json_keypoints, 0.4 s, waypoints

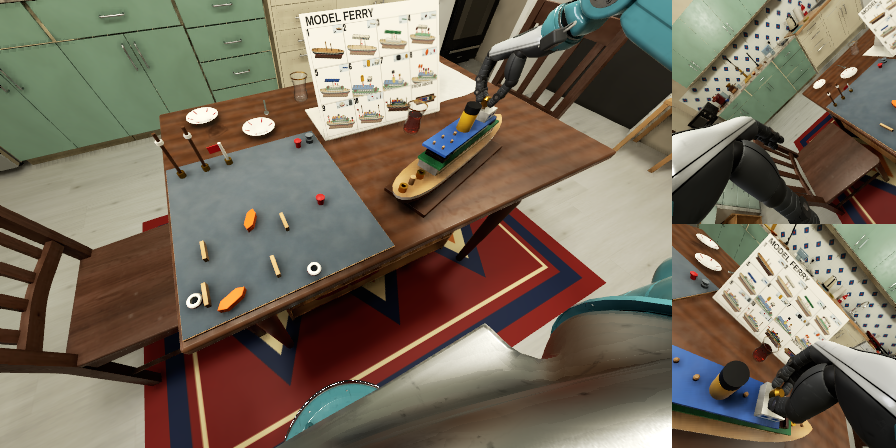R 538 -565 174, 0 -2 -100, 100 -6 0, 11, tips 15 32 124, 24 57 125, 6 59 125. L 417 380 400, 0 0 -100, -100 0 0, 96, tips 15 12 123, 21 -106 124, 4 -106 125. Base. Head -26 54. Camera 202 -31 439, 52 -25 -81, -43 -90 0
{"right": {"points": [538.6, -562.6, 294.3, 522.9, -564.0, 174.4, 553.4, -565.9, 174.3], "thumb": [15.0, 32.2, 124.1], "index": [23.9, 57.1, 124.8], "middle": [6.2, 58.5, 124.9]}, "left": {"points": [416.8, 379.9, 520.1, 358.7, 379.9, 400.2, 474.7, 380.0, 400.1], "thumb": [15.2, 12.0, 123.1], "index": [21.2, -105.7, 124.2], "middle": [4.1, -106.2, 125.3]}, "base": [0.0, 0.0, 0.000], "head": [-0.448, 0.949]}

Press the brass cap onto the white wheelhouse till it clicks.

{"right": {"points": [538.6, -562.8, 286.3, 528.2, -564.3, 166.4, 548.1, -565.6, 166.3], "thumb": [15.1, 40.0, 122.1], "index": [22.5, 54.0, 123.7], "middle": [6.0, 54.3, 123.3]}, "left": {"points": [416.5, 379.7, 520.4, 358.5, 379.7, 400.4, 474.5, 379.8, 400.4]}, "base": [0.1, 0.2, 0.000], "head": [-0.446, 0.950]}
